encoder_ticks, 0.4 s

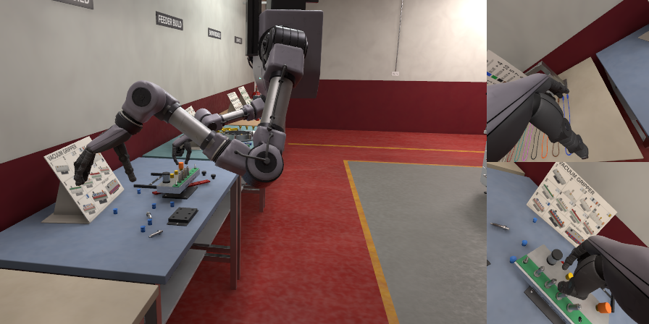R joints -30 49 114 25 -43 28, 367 -453 169, 0 0 -100, 100 -3 0, 12, tips 15 27 125, 22 66 126, 5 44 74, -11 40 66, -27 38 59. L joints 10 30 120 26 -90 14, 498 375 335, 0 0 -100, -100 0 0, 96, tips 15 12 123, 26 -105 124, 5 -106 125, -16 -106 122, -40 -102 103. Torso joints 689. Base. Camera 260 1352 615, -9 -97 -24, -100 9 1
1708,2600,3340,2331,1561,2372,12,15,27,125,22,66,126,5,44,74,-11,40,66,-27,38,59,2163,2384,3413,2345,1027,2210,96,15,12,123,26,-105,124,5,-106,125,-16,-106,122,-40,-102,103,689,0,0,2048

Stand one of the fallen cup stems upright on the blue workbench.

1709,2599,3340,2331,1560,2370,12,15,27,125,22,66,126,5,44,74,-11,40,66,-27,38,59,2163,2385,3413,2345,1027,2211,96,15,12,123,26,-105,124,5,-106,125,-16,-106,122,-40,-102,103,689,0,0,2064
